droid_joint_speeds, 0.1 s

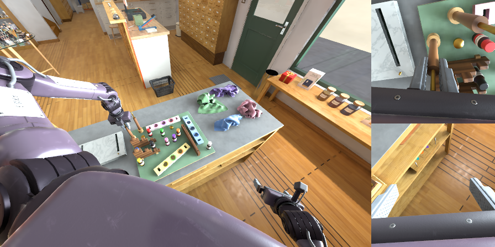R joints -46 19 7 136 -14 -49 28, 370 -259 193, 64 0 -77, 1 -100 0, 110. L joints -54 110 8 84 -44 16 138, 381 557 157, 0 0 -100, 58 -82 0, 16. Torso joints 887. Base. Camera 121 33 790, 56 25 -79, 41 -91 0

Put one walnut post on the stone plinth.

[-0.01, 0.00, 0.01, 0.00, -0.01, 0.01, 0.01, 0.00, 0.71, -0.08, -0.37, 0.19, -0.32, -0.02, -0.10, 1.00, 0.000, 0.000, 0.000, 0.00]
